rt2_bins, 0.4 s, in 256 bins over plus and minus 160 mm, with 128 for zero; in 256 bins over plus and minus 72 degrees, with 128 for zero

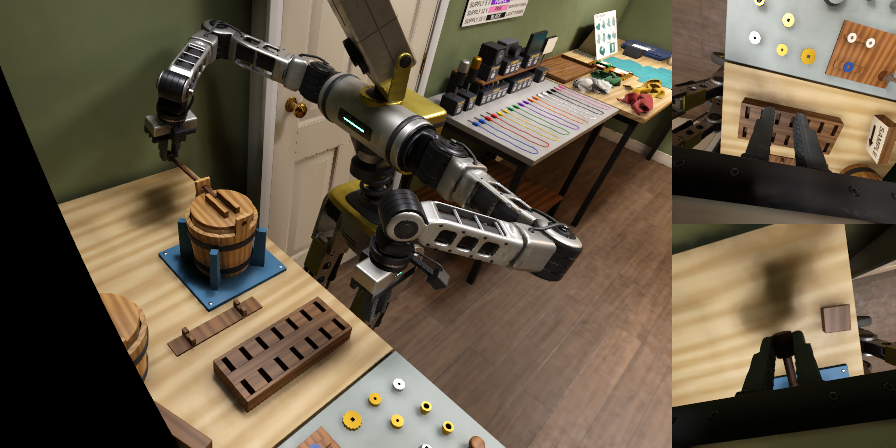R 433 -316 199, 2 -26 -97, -100 -9 0, 20. L 360 380 253, 0 0 -100, 99 11 0, 22. Base. Camera 814 709 864, -55 -56 -62, -78 61 14

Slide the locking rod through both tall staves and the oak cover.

0 123 177 128 128 128 128 255 128 128 128 128 128 128 204 128 128 128
